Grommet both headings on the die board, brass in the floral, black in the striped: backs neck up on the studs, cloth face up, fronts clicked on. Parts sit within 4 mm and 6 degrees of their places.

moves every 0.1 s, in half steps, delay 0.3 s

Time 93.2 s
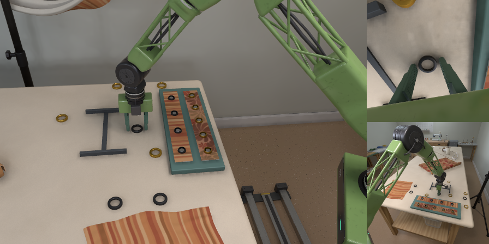C538 R466697483500600500599500513052e537546457

R500500500500500500482
hold
R500500500
hold
hold
R500500500500500500492
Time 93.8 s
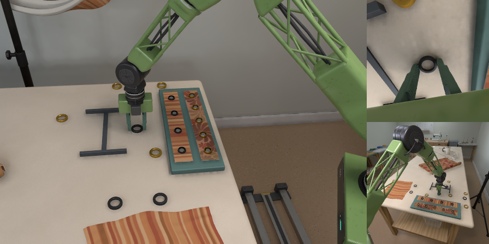C538 R466697483500600500599500513041e537546457

R500496500
R500480500
R506460502500502500500
R530446514500508500500
R557444529500516500500
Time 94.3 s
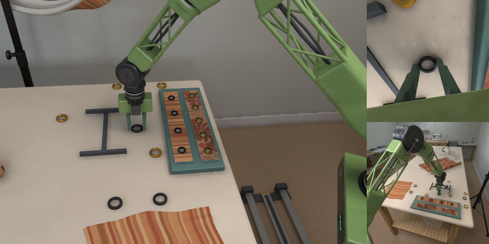C538 R466696483500600500599500513040e537546457

R579460539500524500500
R592484545500528500500
R595498548498530499500
R592502545500528497500
R570508535501520498500
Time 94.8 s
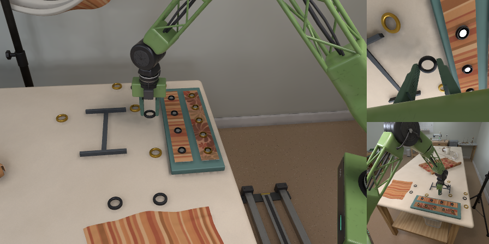C538 R480684490499600500600501498040e549536458

R546510523500514500500
R522510511
R506512505501502498500
hold
R498504499
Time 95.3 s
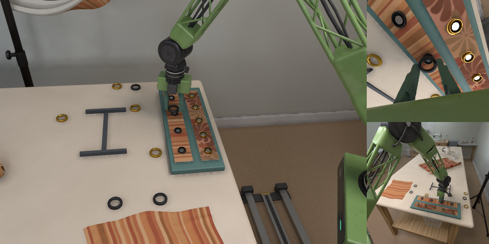C538 R499686499500600500598500478040e560530466

hold
R500502500
hold
hold
R500504500
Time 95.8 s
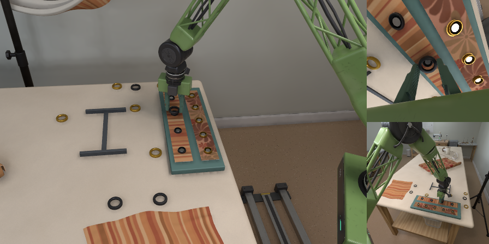C538 R499687499500600500598500478040e559531466

R500508500
R499510502
R500510500
R500510500
R500510500
hold
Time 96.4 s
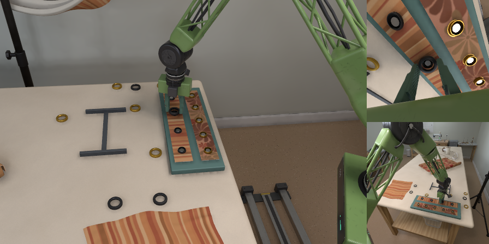C538 R499689500500600500598500478040e558532467

hold
hold
R500502500500500500511
hold
hold
R499498502
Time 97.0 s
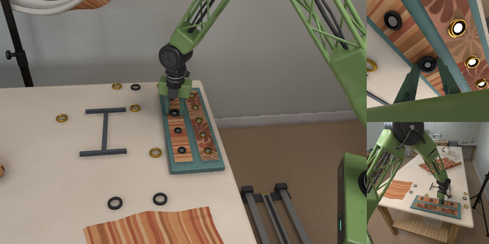C538 R499690500500600500598500478040e557532467

hold
R500498500
R500494500
R493480502
R481470507
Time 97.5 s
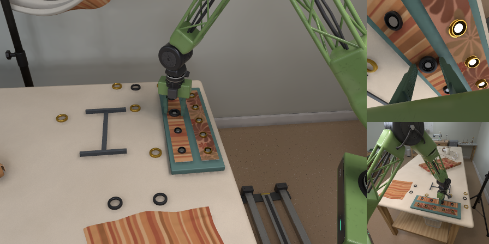C538 R499690500500600500598500478052e557533467

R449474518
R418482530
R401494538
R400498539
R401506538
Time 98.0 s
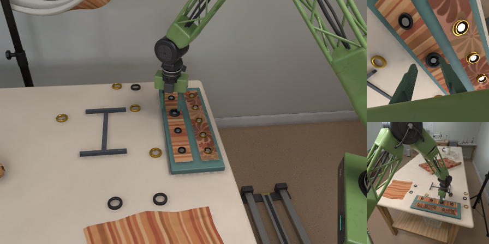C538 R493685502500600500598500478052e557532467

R407512534
R430520525
R459526515
R484520507
R496514502
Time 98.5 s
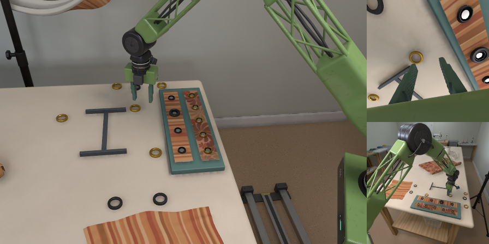C538 R467685512501600500598499478052e544546471

R501508498
hold
hold
hold
R499510502
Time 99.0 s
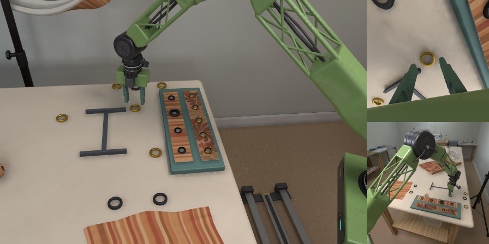C538 R461690514500600500598500478052e539552473

R497522500
R498526499
R500524500
R502518501
R500514500
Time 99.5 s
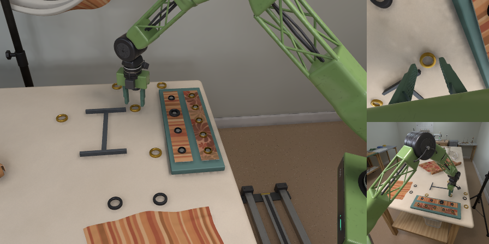C538 R461692514500600500598500478052e538553474

R500506500
hold
R500500500
hold
R500500500500500500482
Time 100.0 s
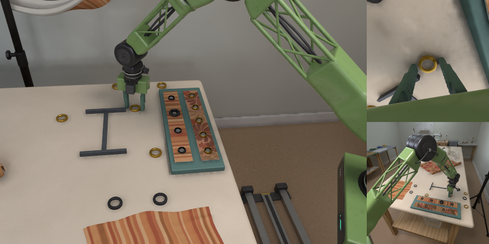C538 R461697514500600500598500478052e537556475

hold
hold
hold
hold
R500500500499500502492
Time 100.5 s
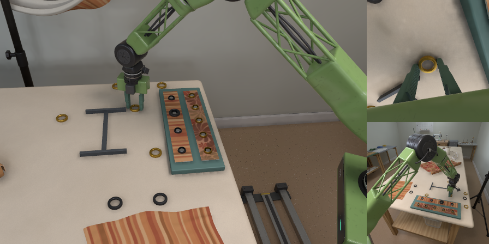C538 R461697514500600500598500478041e537556475

R500496500
R500482500500500500500
R504464498
R528448497500494500500
R558444496500490500500
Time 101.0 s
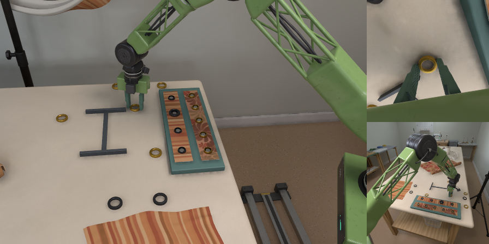C538 R461696514500600500598500478040e537555475

R583458494500486500500
R597480492498482499500
R604494493498482499500
R607498493501484498500
R606500492501482498500
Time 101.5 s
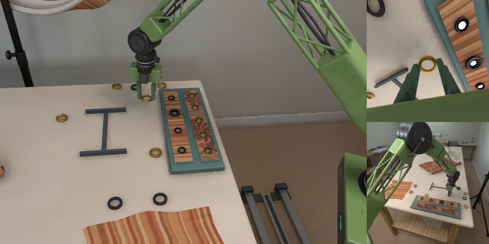C538 R475684513499600500599501487040e547543472

R604502493498482499500
R602502493498482499500
R594502493501484498500
R573506493501488498500
R548510498498492499500
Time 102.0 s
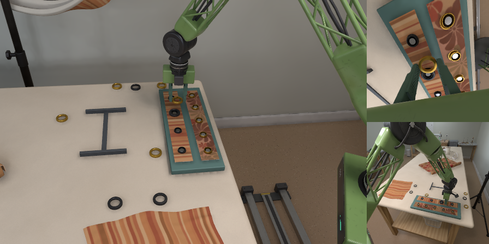C538 R504684511499600500600501504040e563530472

R523514501498496499500
R506512499
R498506499
R500504500
hold
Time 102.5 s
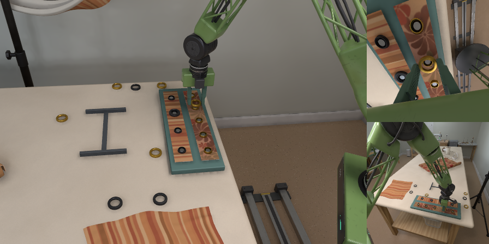C538 R519687510500600500599500513040e570526474

hold
hold
R500504500
R500508500
R500510500
R500512500
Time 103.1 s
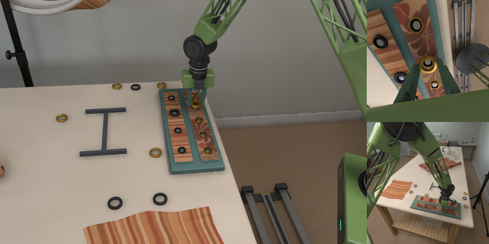C538 R519687510500600500599500513040e570526474

R500512500
R500510500
hold
hold
R500502500500500500512
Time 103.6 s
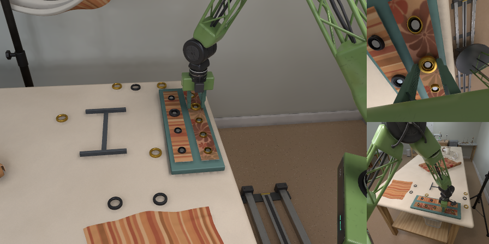C538 R519690510500600500599500513040e568528475

hold
R500498500
R500492500
R497480503
R490472512
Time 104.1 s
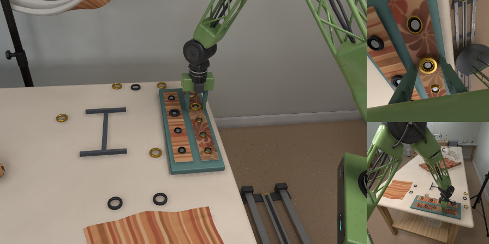C538 R519691510500600500599500513052e568528475

R472474537
R455482561
R446492575
R443496578
R441500581
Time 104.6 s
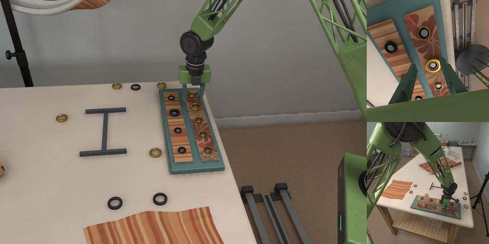C538 R515685515500600500599500513053e570527475

R441502581
R441502581
R441502581
R443506578
R448512569
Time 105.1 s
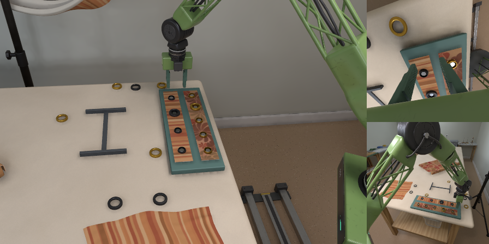C538 R499684538500600500599500513053e563537486

R462520549
R479524529
R491518514
R497514503
R501508498
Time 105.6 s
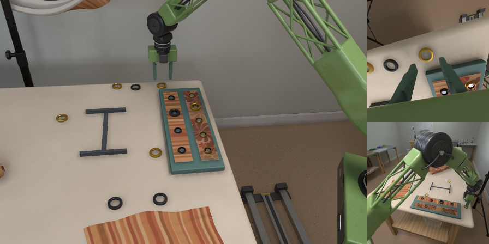C538 R486687555500600500599500513053e555551497

R501504498
R500502500
hold
hold
hold
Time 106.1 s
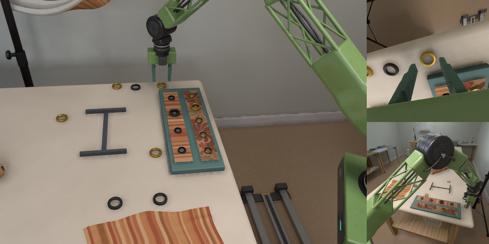C538 R485690556500600500599500513053e554554498

R500510500
R502522501
R500526503
R500522500
R500518500
R500514500
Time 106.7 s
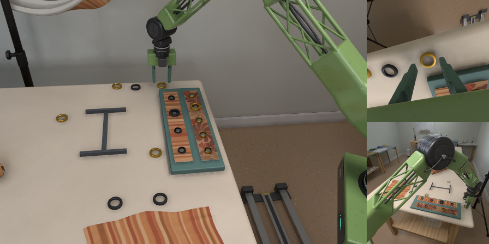C538 R485693556500600500599500513053e553555499

hold
hold
hold
R500502500500500500482
hold
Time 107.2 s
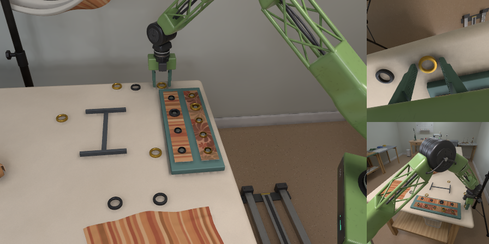C538 R485697556500600500599500513053e552558500

R500500500
hold
hold
R500500500500500500492
R500492500
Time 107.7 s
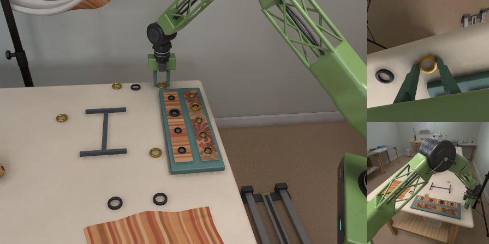C538 R485697556500600500599500513041e552558500

R500476500
R509458492
R525442479
R543446463
R562468447
